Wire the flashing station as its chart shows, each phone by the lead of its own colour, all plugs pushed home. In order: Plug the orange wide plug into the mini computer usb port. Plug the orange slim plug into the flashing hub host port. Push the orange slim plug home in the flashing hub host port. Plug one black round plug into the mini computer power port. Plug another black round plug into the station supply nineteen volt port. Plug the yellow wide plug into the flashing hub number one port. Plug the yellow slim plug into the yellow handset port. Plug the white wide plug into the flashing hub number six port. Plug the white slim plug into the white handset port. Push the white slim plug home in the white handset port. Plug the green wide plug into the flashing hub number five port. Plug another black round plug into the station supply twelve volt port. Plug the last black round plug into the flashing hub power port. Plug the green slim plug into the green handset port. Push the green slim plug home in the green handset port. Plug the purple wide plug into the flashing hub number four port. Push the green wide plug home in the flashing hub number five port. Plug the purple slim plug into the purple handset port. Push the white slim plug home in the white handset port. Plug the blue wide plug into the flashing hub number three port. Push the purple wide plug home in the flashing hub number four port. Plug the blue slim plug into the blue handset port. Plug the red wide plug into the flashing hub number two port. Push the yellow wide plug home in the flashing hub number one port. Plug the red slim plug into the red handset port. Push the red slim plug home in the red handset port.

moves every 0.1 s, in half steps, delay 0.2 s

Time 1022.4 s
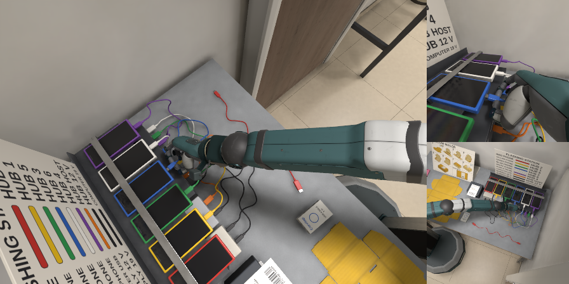C571 R462655279452577459443508582000t517536606i522557608m506545563e582571262

hold
hold
R499498498
R498498496
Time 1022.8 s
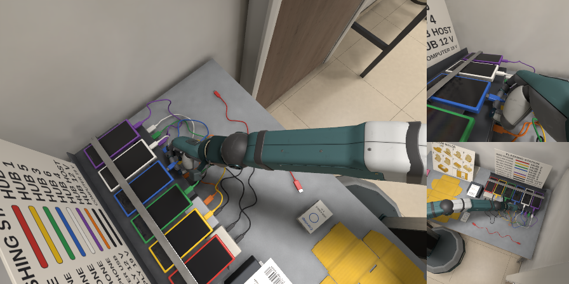C571 R462655279452577459443508582000t517536605i519557608m506545563e582571262

hold
R495498496
R495496496
R498494496
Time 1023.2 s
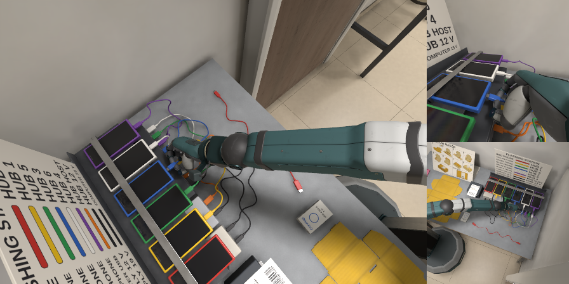C571 R462655279452577458443509582000t517537605i519557608m506545563e582571262

R498492496
R498492496
R496492497
hold
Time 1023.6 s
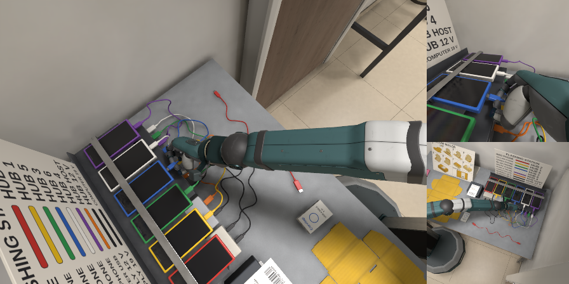C571 R462654278452577458443509582000t517537605i518557608m506545563e581571262

hold
hold
hold
hold
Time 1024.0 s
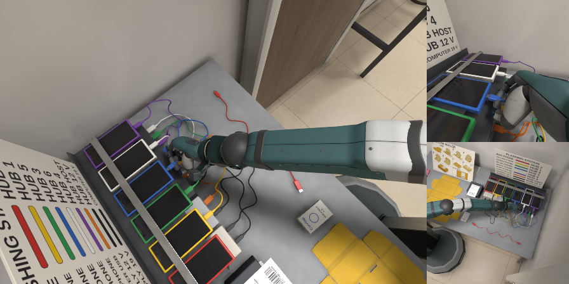C571 R462654278452577458443509582000t517537605i518557608m506545563e581570262

hold
R495492496503498501500
R495490496
R497488495504498503500
R497490495504498503500
R497490495504496503500
R497490495504498503500
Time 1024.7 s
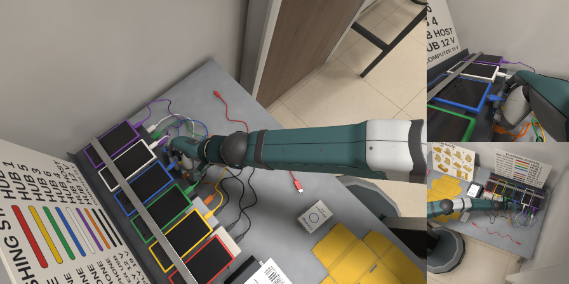C571 R462654278452578459442508581000t516537605i518557608m506545563e581569262

hold
hold
hold
hold
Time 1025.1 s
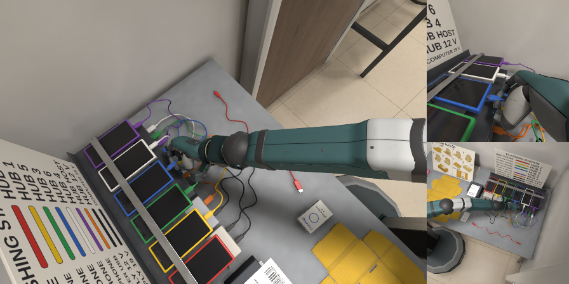C571 R462653278452578459441506581000t516537605i518557608m506545563e581568262

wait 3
R497490495
R496490493501498502500
R495490491
R494490489
R494490489
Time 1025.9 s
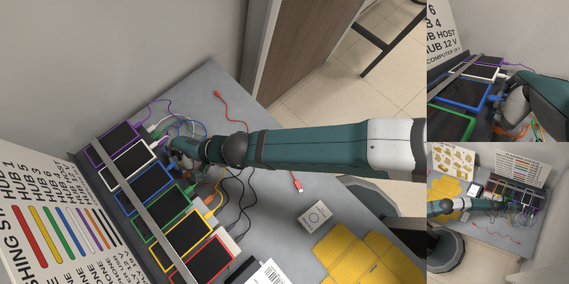C571 R462653278452578459441506581000t516537605i518557608m506545563e581568262

R493490488
hold
hold
Rt505517490
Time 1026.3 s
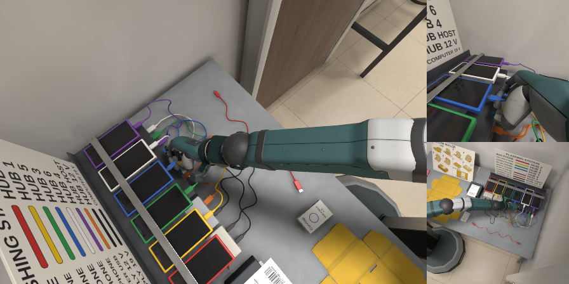C571 R462653278452578459441506581000t515537605i518557608m506545563e581568262

hold
hold
hold
hold
R495494491
